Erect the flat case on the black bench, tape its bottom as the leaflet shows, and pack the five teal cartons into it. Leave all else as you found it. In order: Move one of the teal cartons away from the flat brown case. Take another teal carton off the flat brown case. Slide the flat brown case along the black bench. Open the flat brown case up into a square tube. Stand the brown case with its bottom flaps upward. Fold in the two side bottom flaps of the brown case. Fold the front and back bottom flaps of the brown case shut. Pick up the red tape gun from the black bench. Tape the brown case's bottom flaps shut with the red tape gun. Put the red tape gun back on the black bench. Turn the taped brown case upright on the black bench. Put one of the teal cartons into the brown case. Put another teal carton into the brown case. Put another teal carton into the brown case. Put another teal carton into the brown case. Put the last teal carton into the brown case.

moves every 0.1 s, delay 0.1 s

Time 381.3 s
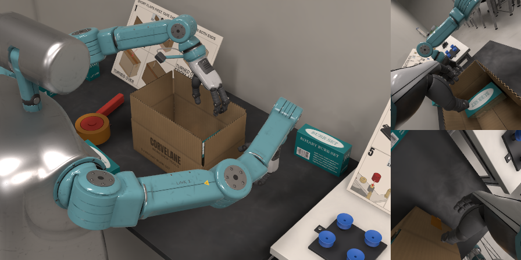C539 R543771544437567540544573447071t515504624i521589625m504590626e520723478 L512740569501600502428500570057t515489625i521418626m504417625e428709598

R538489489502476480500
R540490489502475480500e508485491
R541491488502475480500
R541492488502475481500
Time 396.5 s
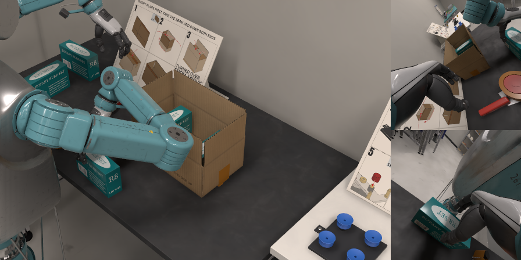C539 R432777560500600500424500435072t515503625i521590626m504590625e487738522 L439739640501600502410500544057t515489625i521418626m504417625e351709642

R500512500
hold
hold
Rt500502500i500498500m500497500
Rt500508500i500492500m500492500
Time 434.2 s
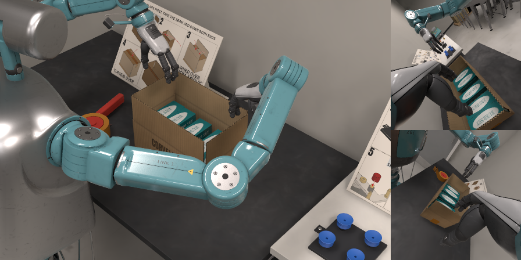C539 R538724526500600501442499581083t515498625i521596626m504596626e516707458 L471724593502600503428500570083t515502625i521404625m504404626e391699631

R509493477 L476494508
hold
hold
hold
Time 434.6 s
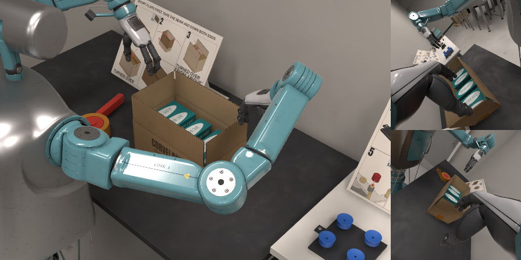C539 R540722521500600501442499581083t515498624i521596626m504596626e516706456 L465722595502600502428500570083t515502625i521404625m504404626e386699633

hold
hold
hold
hold
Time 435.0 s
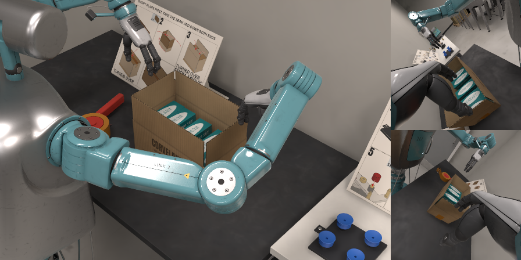C539 R540722521500600501442499581083t515498624i521596626m504596626e516706456 L465722595501600502429500570083t515502625i521404625m504404626e386699633

hold
hold
hold
hold
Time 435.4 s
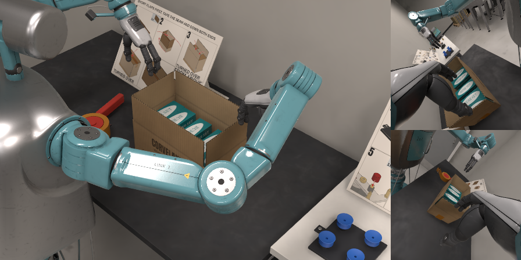C539 R540722521500600501442500581083t515498624i521596626m504596626e516706456 L465722595501600502429500570083t515502625i521404625m504404626e386699633

hold
hold
hold
hold
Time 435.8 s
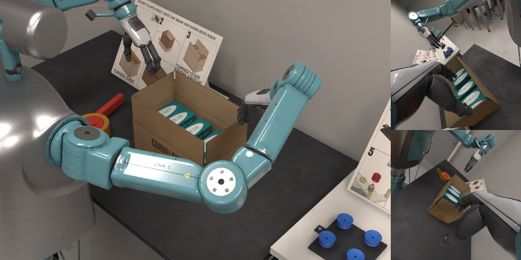C539 R540722521500600501442500581083t515498624i521596626m504596626e516706456 L465722595501600502429500570083t515502625i521404625m504404626e386699633

done
